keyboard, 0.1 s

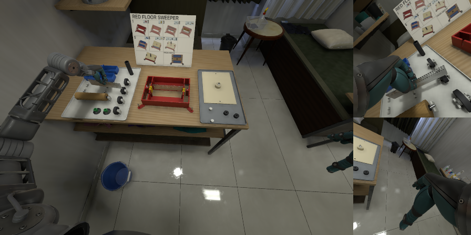R 480 367 79, 0 100 -1, 58 1 81, 96, tips 15 -12 123, 21 106 124, 4 106 125, -13 107 122. L -421 502 511, -1 100 1, -7 0 -100, 0, tips 14 -38 124, 24 -51 126, 6 -53 125, -10 -42 56. Base. Head 19 61. Camera 1444, 0 88 48, 100 0 0

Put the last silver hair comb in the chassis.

L> d25 r2 s2
